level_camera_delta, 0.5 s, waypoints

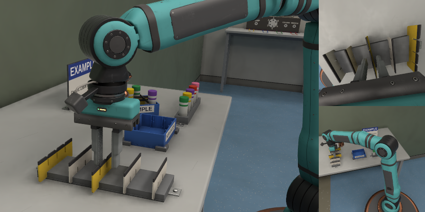R -83 298 604, 0 100 0, -97 0 26, 24. Camera 342, 2 29 96, 100 -6 0

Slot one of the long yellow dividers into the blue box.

R500501500500500501476
